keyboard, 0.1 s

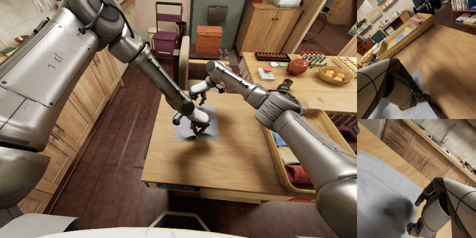R 99 606 606, -2 100 0, -100 -2 1, 26, tips 14 21 134, 16 80 135, 7 47 80, -11 44 71. L 98 595 399, 0 100 0, -100 0 6, 0, tips 17 -41 134, 19 -54 135, 7 -48 68, -11 -47 61. Base. Camera 638, 0 78 63, 100 0 0

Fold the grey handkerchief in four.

R> f3 s1 x1
